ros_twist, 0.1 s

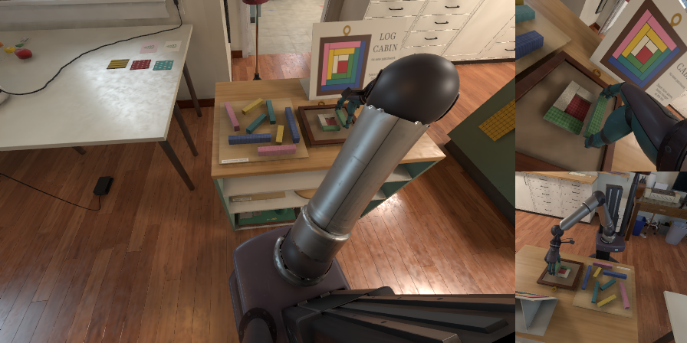R 502 -378 48, 0 0 -100, 98 -19 0, 91, tips 15 -6 124, 24 100 125, 6 100 125, -10 42 56, -22 42 51. Base. Camera 9 132 559, 53 -15 -83, -28 -96 0

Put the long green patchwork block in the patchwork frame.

twist: {linear: {x: 0.002, y: 0.008, z: -0.034}, angular: {x: 0.00, y: 0.00, z: 0.00}}
gripper: {position: 0.076}
thumb: {thumb_x: 0.000, thumb_y: 0.000, thumb_z: 0.000}
index: {index_x: 0.000, index_y: 0.000, index_z: 0.000}
middle: {middle_x: 0.000, middle_y: 0.000, middle_z: 0.000}
ring: {ring_x: 0.000, ring_y: 0.000, ring_z: 0.000}
little: {little_x: 0.000, little_y: 0.000, little_z: 0.000}
cmd_vel: {linear: {x: 0.000, y: 0.000}, angular: {z: 0.00}}
